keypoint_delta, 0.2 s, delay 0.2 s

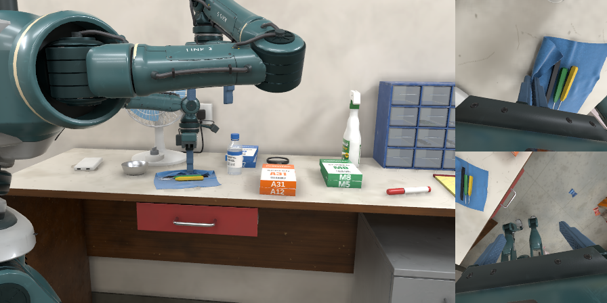R -42 75 906, 0 100 0, 72 0 -69, 110. L -123 344 1278, 1 99 -11, 4 -11 -99, 6. Base. Camera 469, 0 22 98, 100 -1 0

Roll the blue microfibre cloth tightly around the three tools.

R500500500 L500500500501497476499503524 B500500500
